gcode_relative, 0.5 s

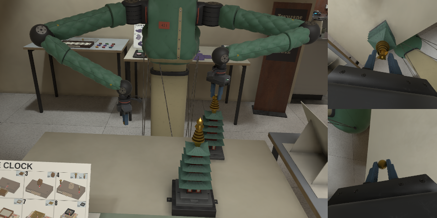R 450 -246 131, 0 0 -100, 90 43 0, 24. L 534 237 345, 0 0 -100, -73 -68 0, 33. Base. Camera 1816 -13 889, -90 -1 -44, -2 100 3

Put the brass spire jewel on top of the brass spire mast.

T1 G91 G1 X19.9 Y111.6 Z73.4 A0.1 B0.2 C29.1 S18.8
T2 G91 G1 X1.2 Y0.5 Z31.0 A-2.0 B-1.9 C-2.2 S33.1
